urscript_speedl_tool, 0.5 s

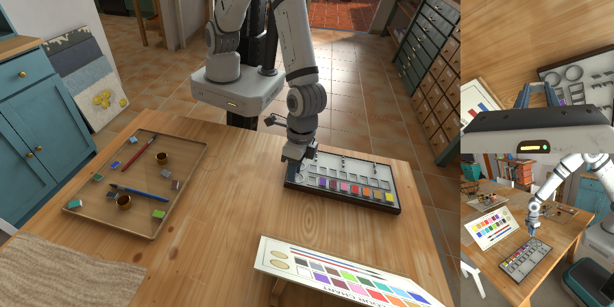R 185 502 436, 5 99 -12, 54 7 84, 29. Camera 574, 1 70 72, 100 -1 0

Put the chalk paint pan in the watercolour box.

speedl(in_tool([-0.080, 0.081, 0.028, -0.04, -0.05, -0.47]), a=5)
rq_move(191)
